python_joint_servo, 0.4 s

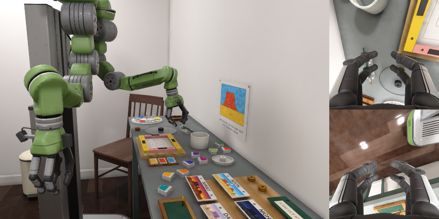R joints 85 -18 64 59 131 134 -34, 116 -596 96, 0 0 -100, 18 98 0, 30, tips 18 -23 147, 18 22 146, -18 23 147, -18 -23 147. L joints -22 -24 63 66 30 -115 75, 478 73 87, 22 7 -97, -94 -27 -23, 29, tips 19 22 147, 18 -22 146, -18 -23 147, -18 23 147. Torso joints 765. Base. Camera 381 -1184 413, 2 98 -20, 100 -2 1
right.servo_j([1.483, -0.308, 1.120, 1.028, 2.279, 2.332, -0.597])
right.gripper.move(0.030)
right.move_thumb(0.018, -0.023, 0.147)
right.move_index(0.018, 0.022, 0.146)
right.move_middle(-0.018, 0.023, 0.147)
right.move_ring(-0.018, -0.023, 0.147)
left.servo_j([-0.390, -0.421, 1.096, 1.153, 0.523, -2.015, 1.313])
left.gripper.move(0.029)
left.move_thumb(0.019, 0.022, 0.147)
left.move_index(0.018, -0.022, 0.146)
left.move_middle(-0.018, -0.023, 0.147)
left.move_ring(-0.018, 0.023, 0.147)
torso.move(0.765)
base.move(0.000, 0.000, 0.000)

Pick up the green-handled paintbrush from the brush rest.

right.servo_j([1.483, -0.323, 1.160, 1.001, 2.281, 2.329, -0.594])
right.gripper.move(0.029)
right.move_middle(-0.018, 0.022, 0.146)
right.move_ring(-0.018, -0.023, 0.146)
left.servo_j([-0.191, -0.506, 1.003, 1.336, 0.352, -1.796, 1.086])
left.move_thumb(0.019, 0.022, 0.146)
left.move_index(0.018, -0.023, 0.146)
left.move_middle(-0.018, -0.023, 0.146)
left.move_ring(-0.018, 0.022, 0.146)
torso.move(0.761)
